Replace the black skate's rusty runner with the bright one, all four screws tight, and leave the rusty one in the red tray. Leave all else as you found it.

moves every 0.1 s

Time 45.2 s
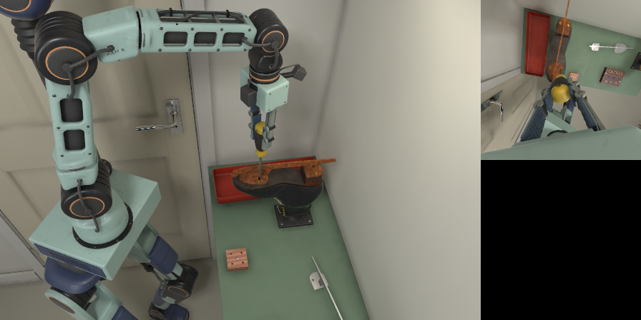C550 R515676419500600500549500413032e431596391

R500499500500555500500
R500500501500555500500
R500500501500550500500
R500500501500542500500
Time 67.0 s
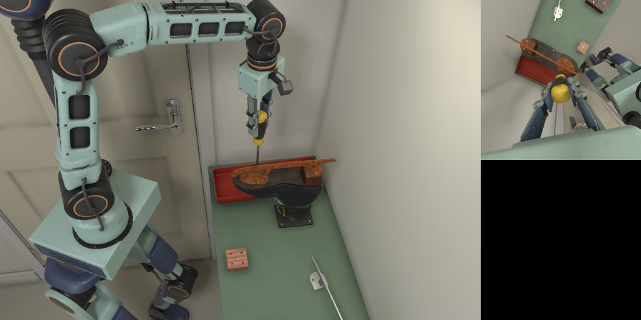C550 R514677430500600499430499429032e434597394

R500500500500554500500
R500500500500554500500
R500499500500548499500
R500500500500539499500
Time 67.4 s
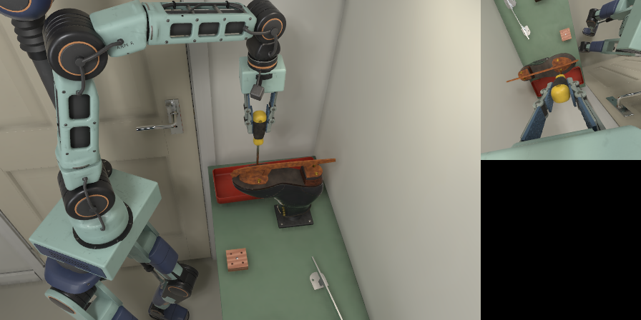C550 R514677431500600500400500496032e433597395

R500502500500522500500
R501504500500505500500
R501503500500485500500
R500502500500468500500
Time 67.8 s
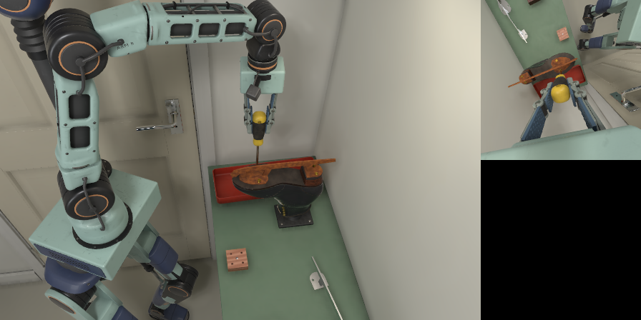C550 R514678431499600500400499492032e434597395

R500502500500455500500
R500502500500448500500
R500502499500445500500
R500502499500445500500
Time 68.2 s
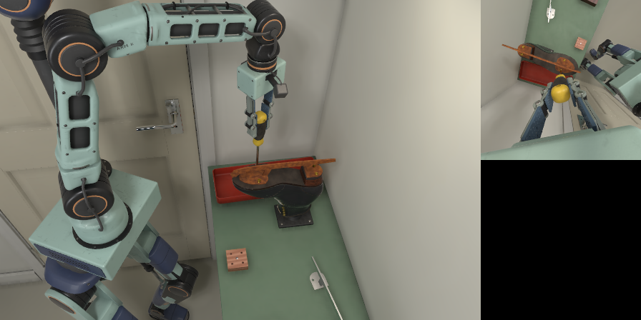C550 R514677430500600500434500425032e434597394

R500502500500444499500
R500502500500444499500
R501502500500444500500
R501502500500443500500
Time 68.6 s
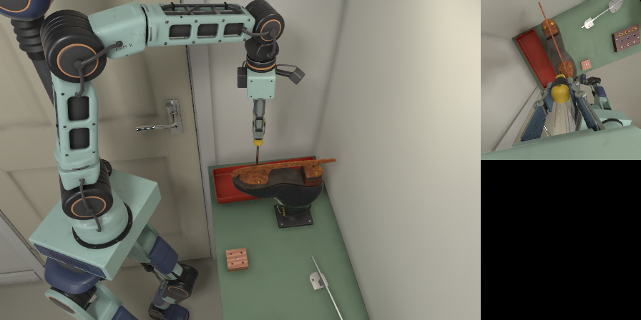C550 R514677430500600500511500401032e433597393

R501502500500444500500
R501502500500445499500
R501502500500444499500
R501502500500445500500
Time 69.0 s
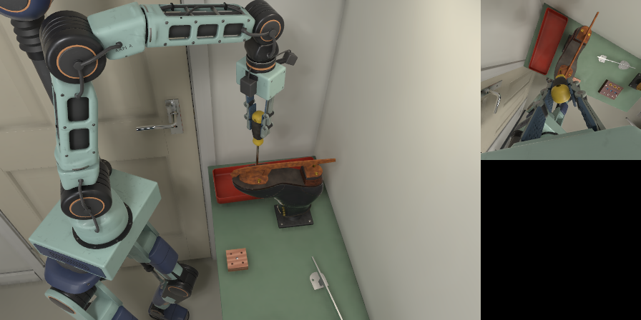C550 R514677430500600500581500441032e433597393

R501502500500445500500
R501502500500443500500
R501502500500445499500
R501502501500444500500
